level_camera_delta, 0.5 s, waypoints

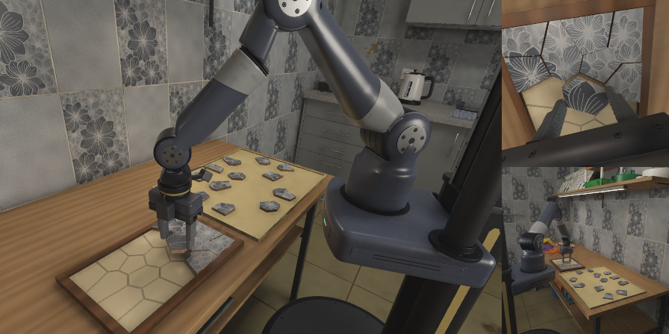R -135 430 523, 1 100 1, 91 0 -41, 62. Base. Camera 479, 3 41 91, 100 -8 0

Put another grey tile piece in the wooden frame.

R499506498499503501494 B500500500
